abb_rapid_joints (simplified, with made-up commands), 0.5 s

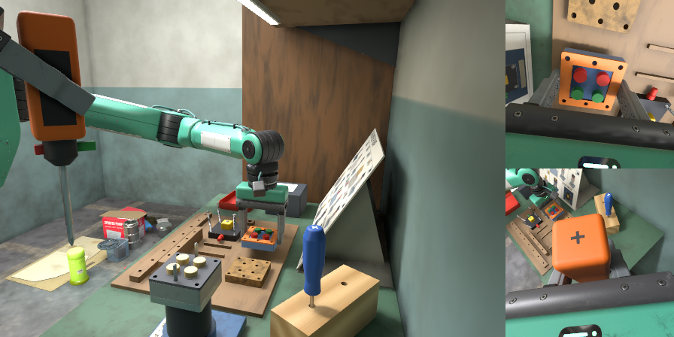R joints 120 74 -98 127 -84 51 -164, 537 -241 375, 59 52 -62, 66 -75 0, 42. L joints 73 26 -77 74 74 -91 -56, 699 157 49, 0 1 -100, -98 20 0, 75. Torso joints 642. Base. Camera 736 -549 387, -8 97 -24, 100 8 1
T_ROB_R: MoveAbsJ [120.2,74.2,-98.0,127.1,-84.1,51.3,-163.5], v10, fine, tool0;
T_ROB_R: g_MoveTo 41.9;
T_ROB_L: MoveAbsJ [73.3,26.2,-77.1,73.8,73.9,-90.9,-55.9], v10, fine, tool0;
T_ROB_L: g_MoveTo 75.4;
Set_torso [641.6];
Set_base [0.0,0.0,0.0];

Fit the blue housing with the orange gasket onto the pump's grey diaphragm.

T_ROB_R: MoveAbsJ [120.4,74.2,-97.9,127.1,-83.9,51.4,-163.6], v10, fine, tool0;
T_ROB_R: g_MoveTo 32.0;
T_ROB_L: MoveAbsJ [78.8,20.2,-77.0,75.2,77.2,-96.1,-48.6], v200, fine, tool0;
T_ROB_L: g_MoveTo 65.4;
Set_torso [640.7];
